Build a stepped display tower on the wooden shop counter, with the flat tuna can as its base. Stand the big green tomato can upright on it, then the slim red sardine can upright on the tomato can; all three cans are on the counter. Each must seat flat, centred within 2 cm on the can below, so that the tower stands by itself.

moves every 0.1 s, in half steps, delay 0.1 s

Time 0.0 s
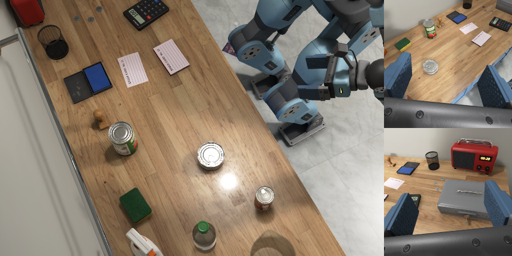C566 R435787603427519434432489572094e531849666 L552763402410536522532521592094e648830400

hold
L480508499501496499500
L449522495502492496500
L423534492505488493500
L408540491505484493500
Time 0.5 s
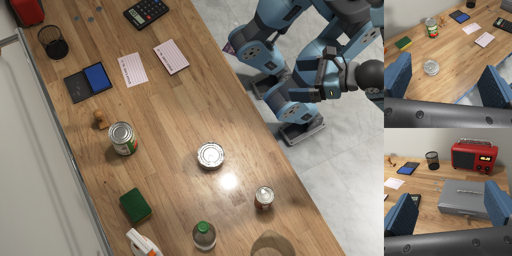C566 R435786603427519434432489572094e531849666 L545766401410538519528520594094e648828398

L403542493505482493500
L401544495506482492500
L400542496506482492500e449468465
L401542498505482493500e428486474
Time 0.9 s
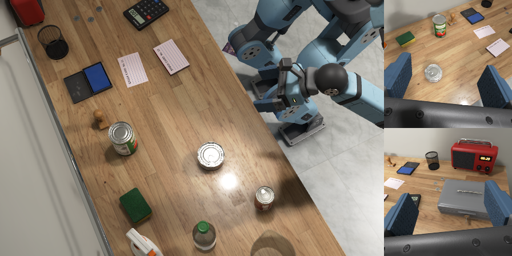C566 R435786603427519434432489572094e531849666 L523776399410543509517514598094e644819390

L401542498505482493500e413504484
L401542500506482492500e400520496
L401542503506482492500
L399544505506482492500
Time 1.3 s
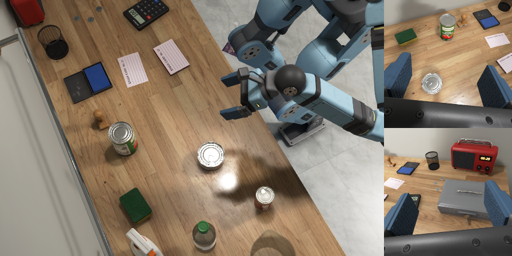C566 R435786603427519434432489572094e531849666 L498786399413549498502509600094e619821387

L399544505505482493500
L401544506505482493500
L402544508506484492500
L402546508505484490500
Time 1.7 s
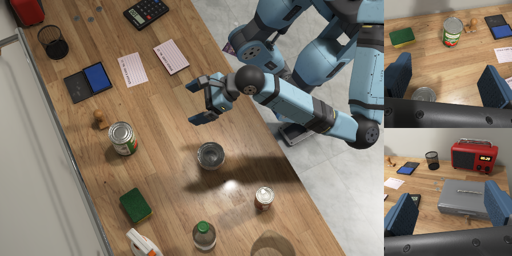C566 R435787603427519434432489572094e531849666 L479795400416554490491505599094e602826391

L402546508503482492500
L402548508505482493500
L405550508506482492500
L406552506506482492500
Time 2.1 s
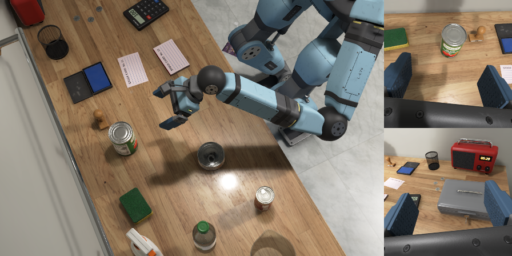C566 R435787603427519434432489572094e531849666 L457806402422560481479503598094e581828399

L411556505505482493500
L415558504505484493500e432486535
L429552502505486493500e447470513
L448542499503488494500e462466499
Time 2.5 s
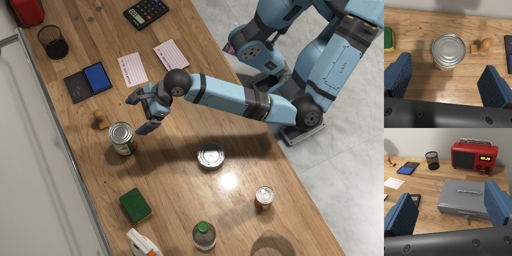C566 R435787603427519434432489572094e531849666 L437818403429565474467501594094e565827408

L470526497503492497500e479478497
hold
hold
L500500500
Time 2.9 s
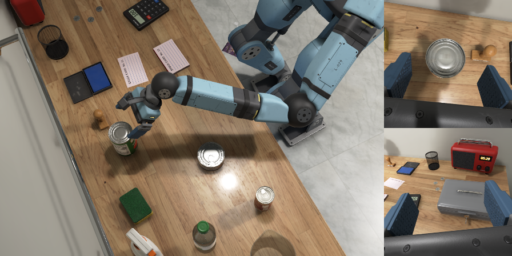C566 R435786603427519434432489572094e531849666 L432823402431567472462500593094e559822408

hold
L492510497
L485526492499500501500
L477542489
L471554489
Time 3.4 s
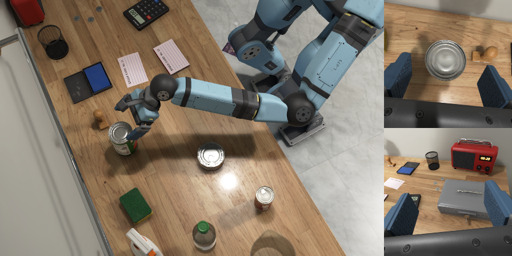C566 R435786603427519434432489572094e531849666 L430827401431566472462500593094e558823410

L472556490e489488502
L478548490e489484497
L483534491
L489526497500500500460
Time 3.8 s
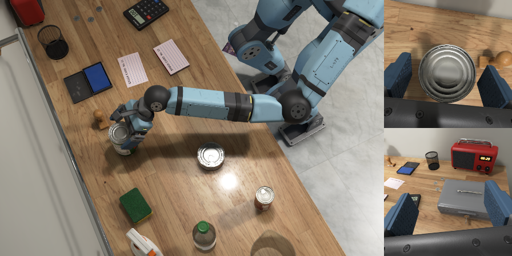C566 R435787603427519434432489572094e531849666 L424837399431566472462500592094e555821410

L493514498500500500460
L496508498500500500460
L499502499500500500460
L500502500500500500490
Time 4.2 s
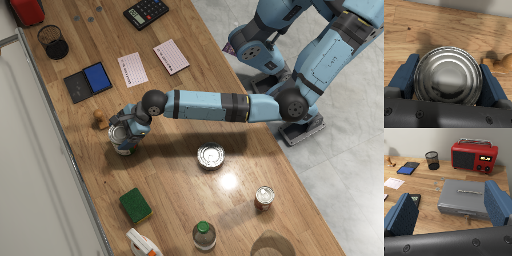C566 R435786603427519434432489572094e531849666 L423841398431566471462500592075e554821412

L500502500500500500490
L500502500500500500490
hold
hold
L509484498
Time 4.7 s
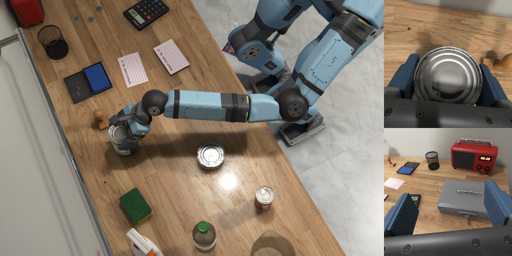C566 R435787603427519434432489572094e531849666 L423841398431566471462500592075e554821412

L523466496500498500500
L549448491500494500500
L573444488500492500500
L587452483501490501500
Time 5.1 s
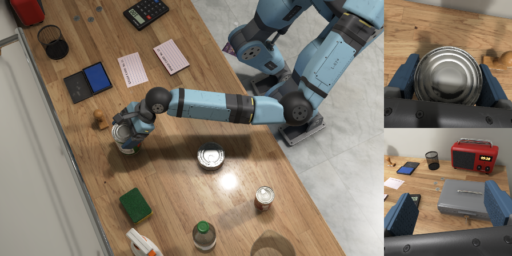C566 R435787603427519434432490572094e531849666 L428835397432567470460500592075e559821408

L593462481501490501500
L596470481499490501500
L597472482499490501500
L599476481500490500500
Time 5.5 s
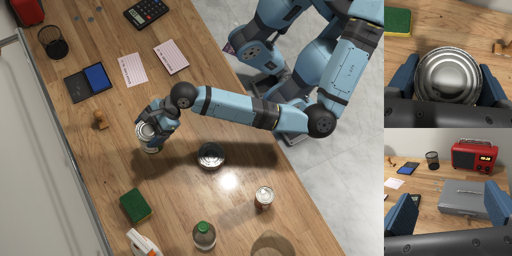C566 R435787603427519434432489572094e531849666 L451827393434566464452500588075e579824396

L600480480500490500500
L599484478500490500500
L597488480500490500500
L596494481500490500500
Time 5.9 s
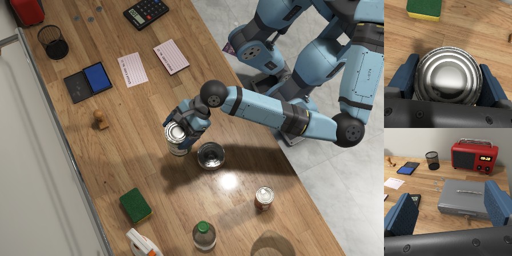C566 R435787603427519434432489572094e531849666 L471823389437567460447500585075e594823391

L587500483500490500500
L566508486
L544514490500496500500
L522510494
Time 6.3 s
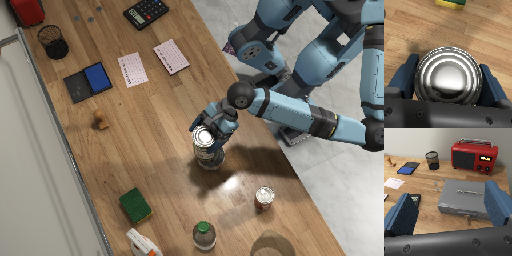C566 R435786603427519434432489572094e531849666 L489824385439567457442500581075e611821387

L507500499
hold
hold
L501508501
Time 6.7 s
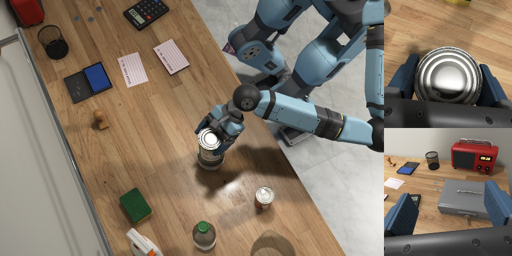C566 R435787603427519434432489572094e531849666 L492825385440567456441500580075e615821387

L501520501
L501522501
L501518501499498501500
L501512501
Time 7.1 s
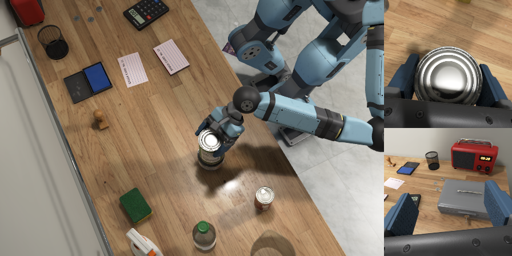C566 R435787603427519434432489572094e531849666 L492829385440567456441500580075e616822387

L501508501
L500504500
L500502500500500500520
hold
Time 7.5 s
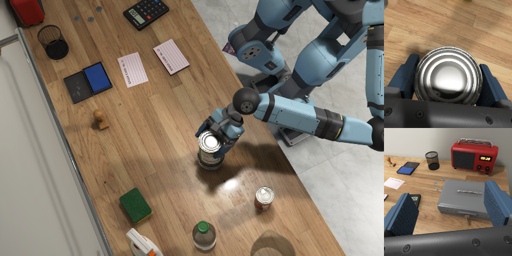C566 R435786603427519434432489572094e531849666 L492832385440566455440500580075e616823388

hold
hold
hold
hold
L518476514
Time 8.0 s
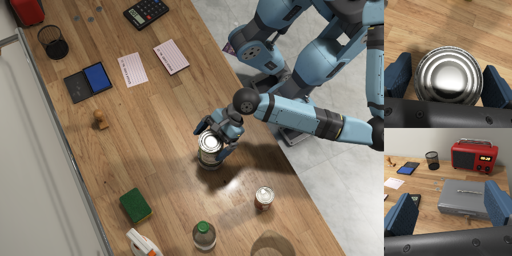C566 R435787603427519434432489572094e531849666 L492832385440566455440500580094e616823388

L538454527
L557448527501494499500
L570454515503488497500
L583468490504486496500
